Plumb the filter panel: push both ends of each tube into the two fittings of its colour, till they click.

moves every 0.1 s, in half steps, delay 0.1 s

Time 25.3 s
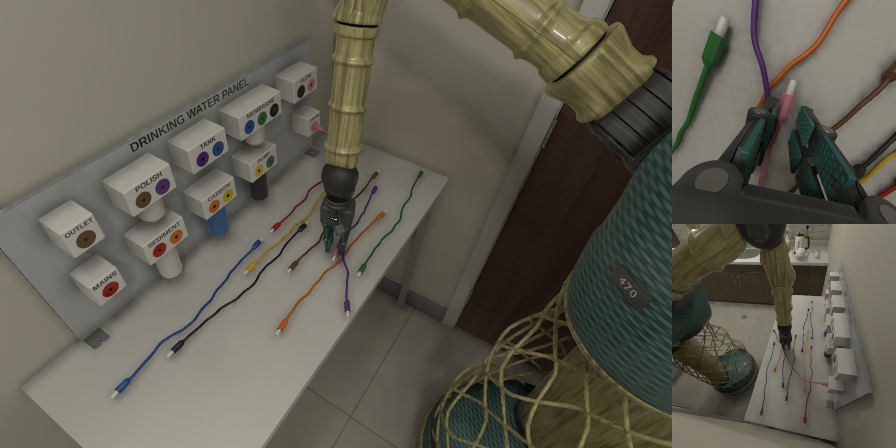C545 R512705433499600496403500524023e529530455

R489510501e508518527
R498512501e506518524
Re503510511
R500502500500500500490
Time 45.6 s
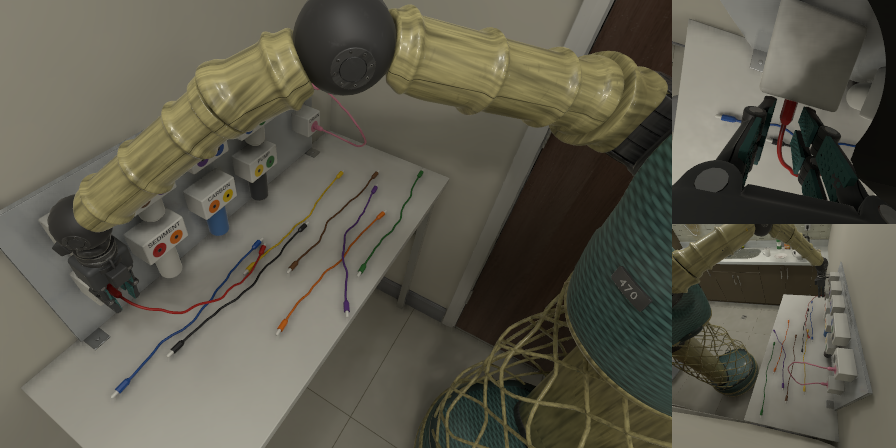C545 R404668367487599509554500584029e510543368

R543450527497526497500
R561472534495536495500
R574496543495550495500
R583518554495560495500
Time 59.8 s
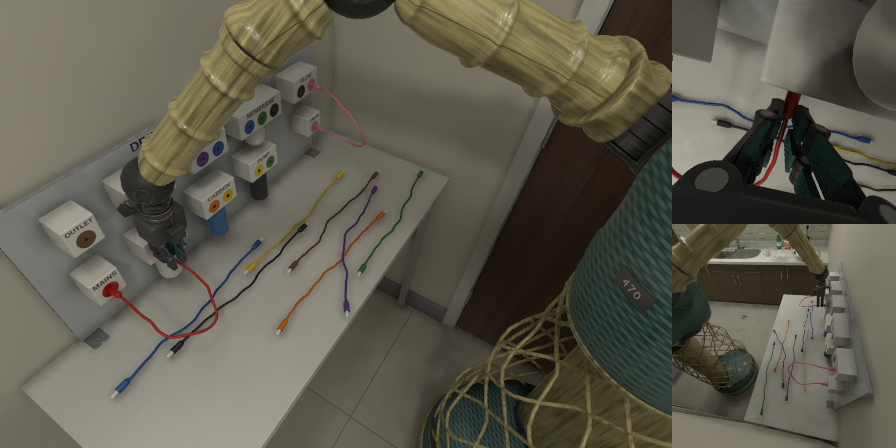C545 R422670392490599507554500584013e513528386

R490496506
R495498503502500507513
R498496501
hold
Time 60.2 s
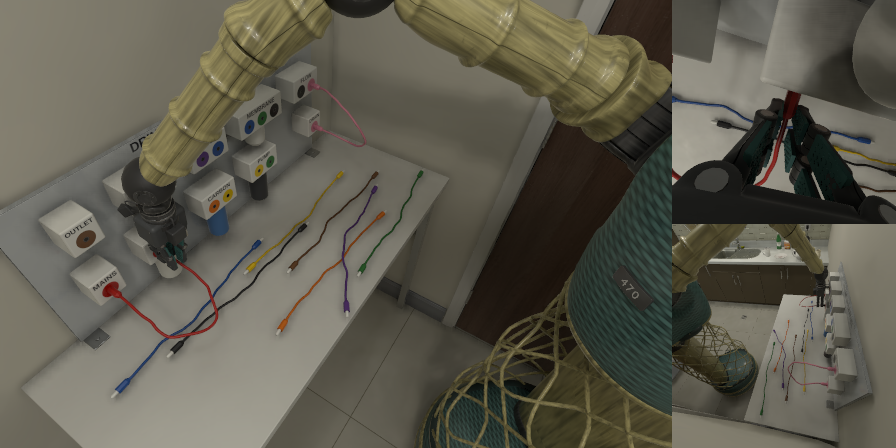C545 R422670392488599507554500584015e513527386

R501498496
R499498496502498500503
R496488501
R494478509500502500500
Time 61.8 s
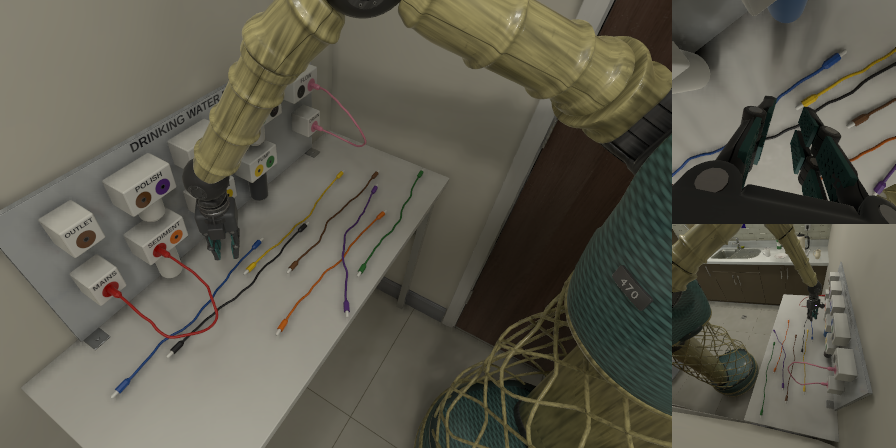C545 R449683409499600508600500507029e514527381

R528532567496556501500
R519528563498546501500
R509522554498534501500
R502518540498524501500
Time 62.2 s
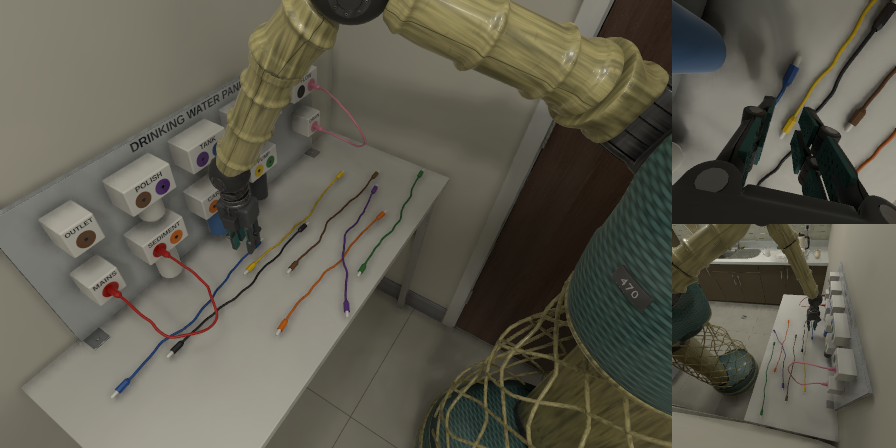C545 R456691423502600504593500464029e511532390

R500516525500516500500
R501514513500508500500
R501508504
hold
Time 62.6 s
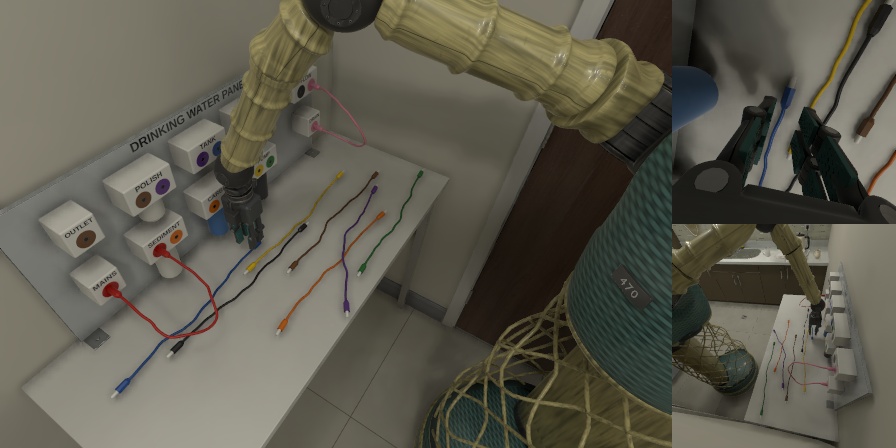C545 R456695429502600503588500452029e510535394

hold
R500498498
hold
hold
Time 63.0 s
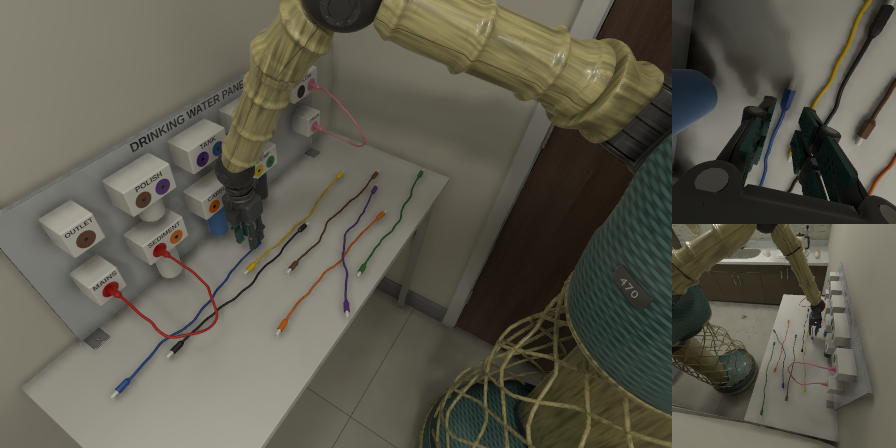C545 R456695429502600503588500452029e510536395

R500498498
hold
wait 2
R502530500500502500497
R503558503
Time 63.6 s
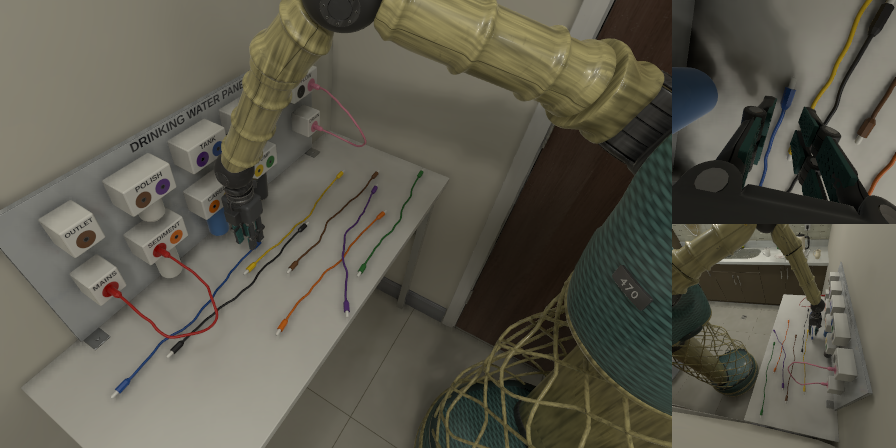C545 R456695429502600503588500452029e510536394

R503560503
R500540502
R502518499
hold
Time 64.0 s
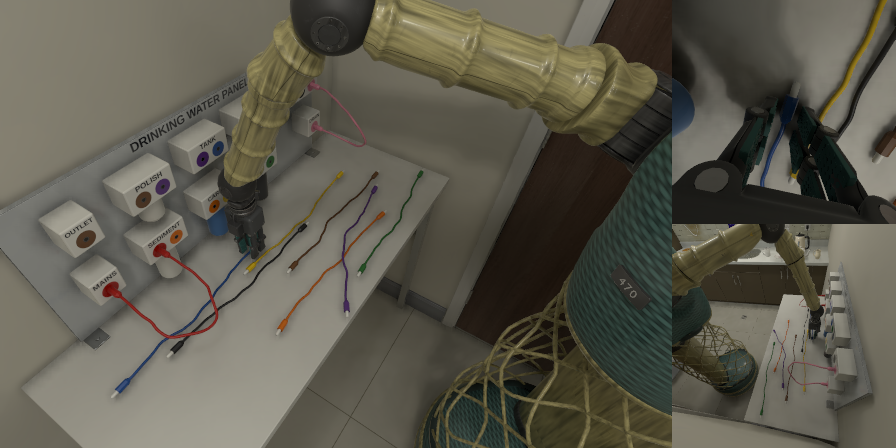C545 R456706430502600503587499451026e507545396

R500504498502500500474
R500504500
hold
hold
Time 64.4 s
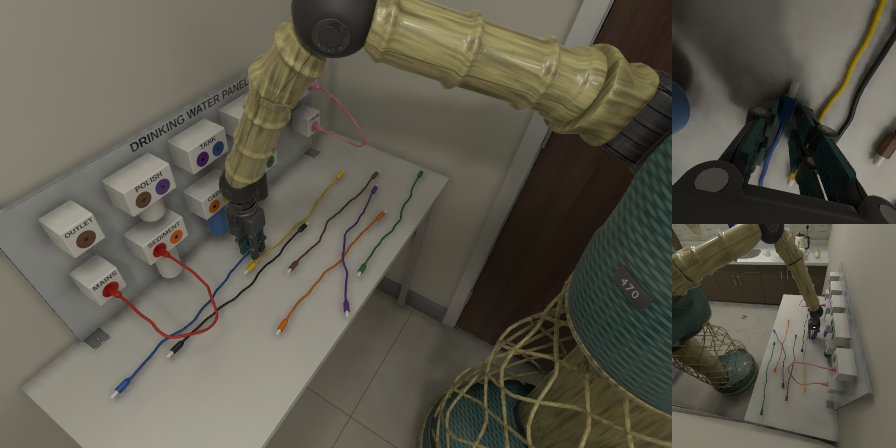C545 R457707430502600503587500451015e507545396

R500504500500500500500
hold
hold
hold
R500478500
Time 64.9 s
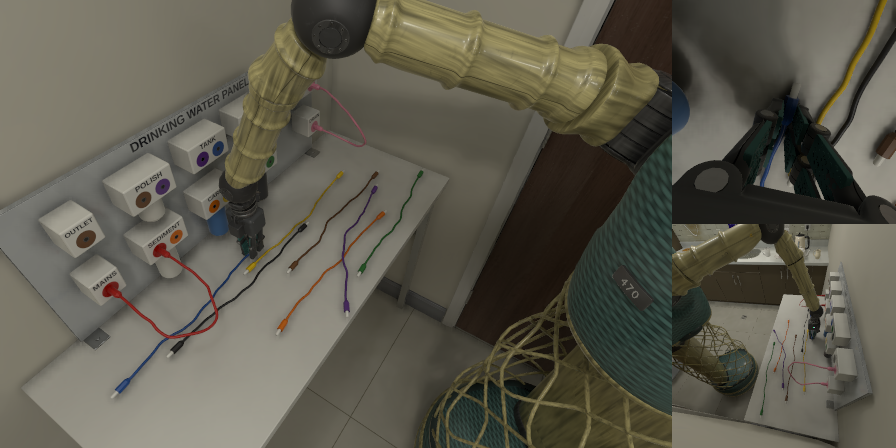C545 R457707430502600503587500451013e507545396

R503450497500502500500
R511422488500504500500
R524408477500506500500
R538412464500510500500
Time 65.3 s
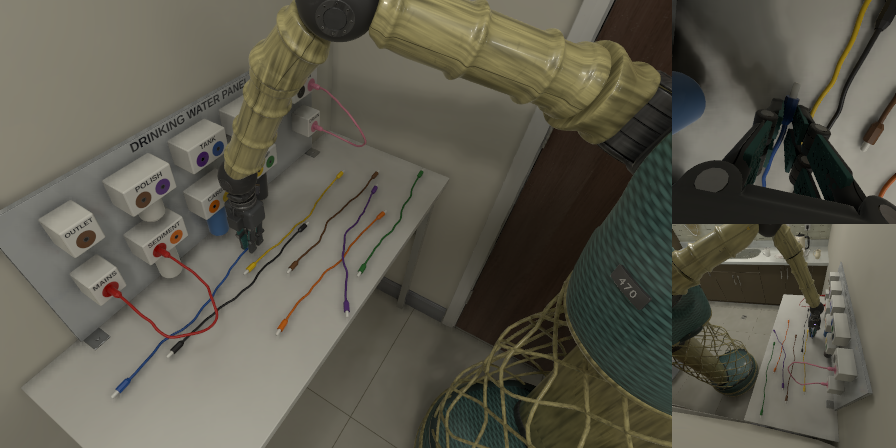C545 R458698429501600503587500450013e509536394

R549428453500514498500
R560450443500518498500
R566470436500520498500
R571492431500520498500
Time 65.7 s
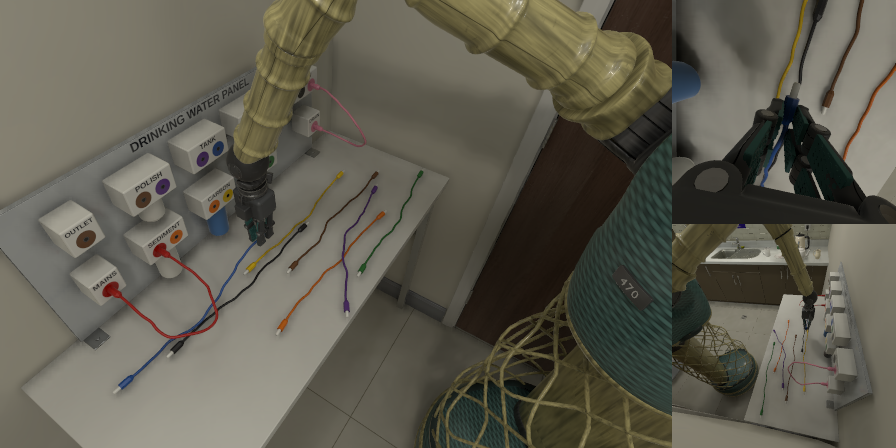C545 R468682419501600503581500442013e517520385

R571512433500520500500
R560542443500518500500
R547568454498514500500
R530586471499508498500
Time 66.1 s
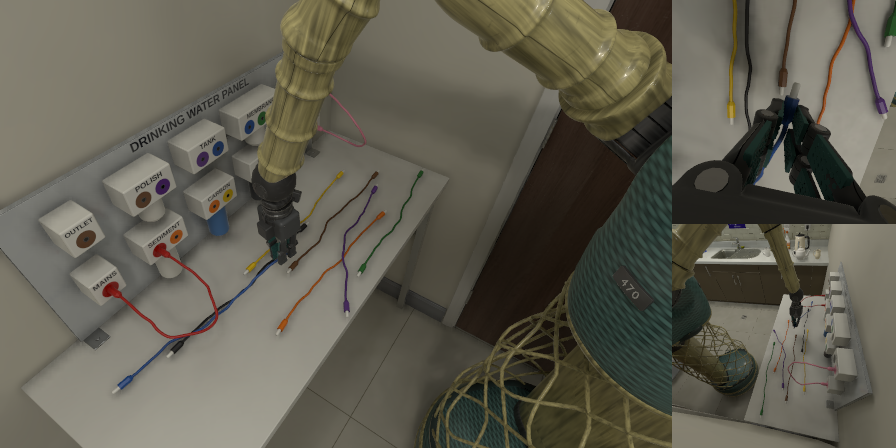C545 R482684405502600503572501431013e520516376

R517590484500504500500
R508576492
R503554497
R502528499
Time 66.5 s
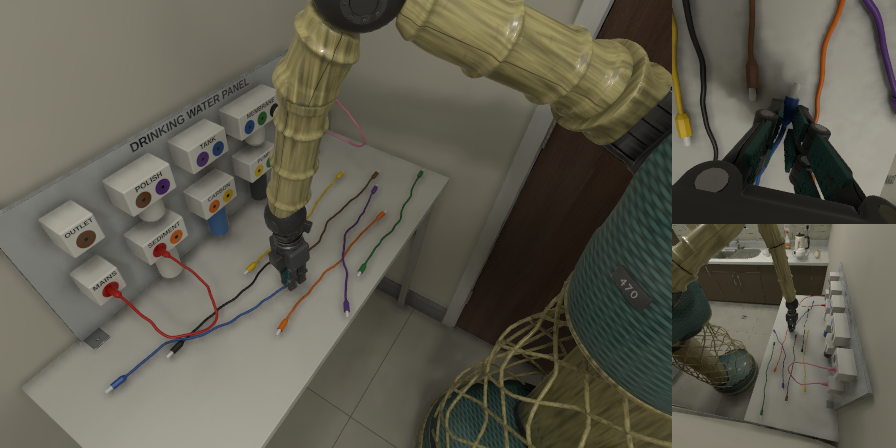C545 R486703400503600503569500427013e513530378

R502508500
hold
hold
hold
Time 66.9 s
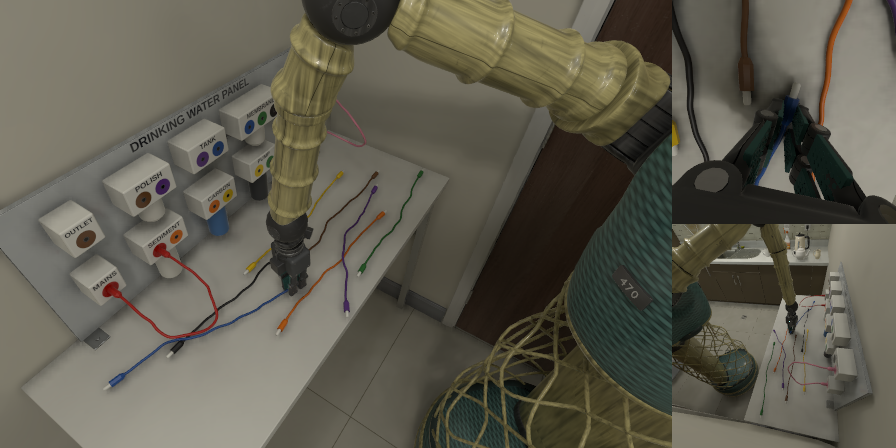C545 R487706400502600503569500428013e511533379

hold
R500500500
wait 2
R500500502500500500513
hold
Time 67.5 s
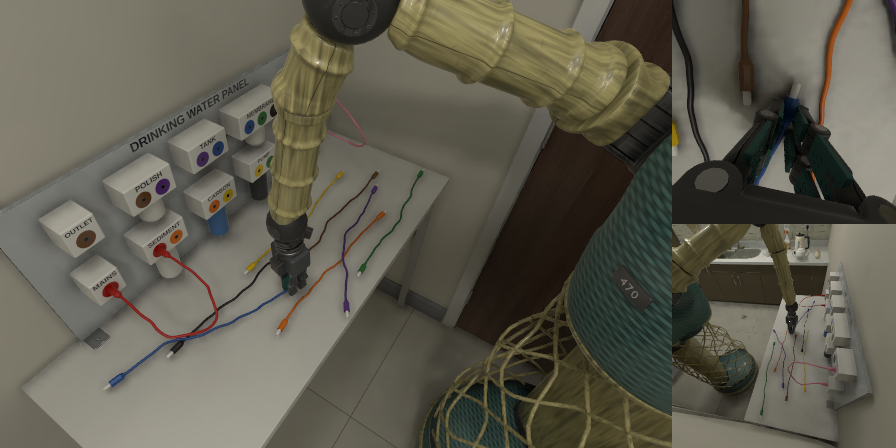C545 R487706401502600503569500428013e511533379

hold
hold
R500498498500500500503
R500494498500492500500
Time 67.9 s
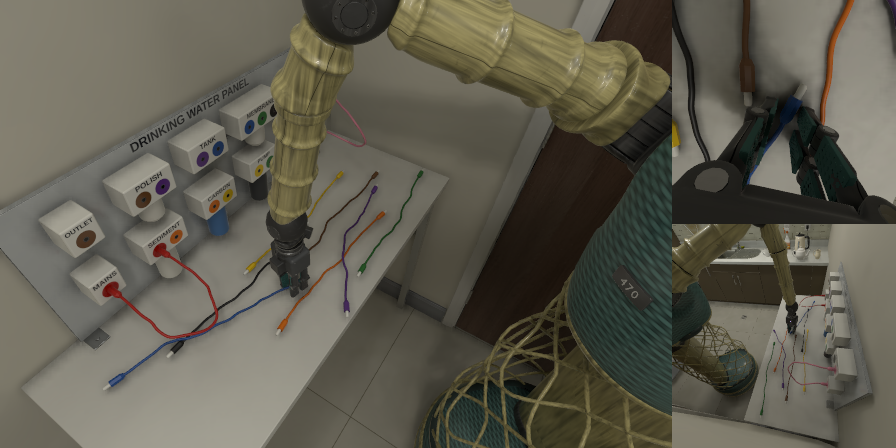C545 R487706401502600503569500428029e511533380

R500488500500482500500
R500480502500468498500
R497474503500456498500
R493468504500440500500
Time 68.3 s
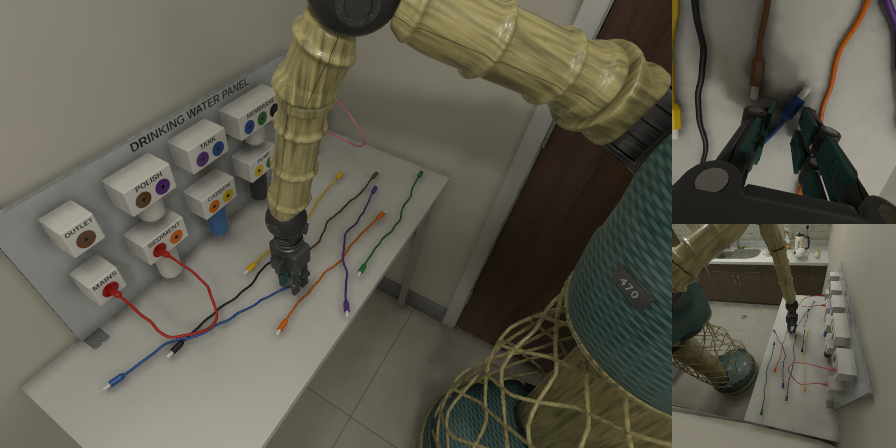C545 R486703401502600503581500441029e512531380

R490464508500428500500
R487466511500422498500
R482470512500420498500
R480476515500418498500
